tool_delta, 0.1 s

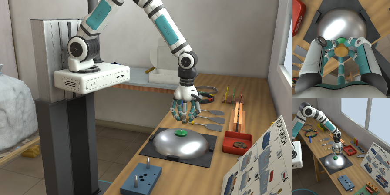R 171 439 1084, 0 100 0, -86 0 51, 35, tips 0 -25 145, 24 -8 145, 15 21 145, -15 20 145, -24 -8 145. Base. Camera 578, 0 31 95, 100 -1 0

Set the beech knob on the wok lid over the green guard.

R488518510499499497486t500522487i468510478m480473478r520473479l532511478 B500500500
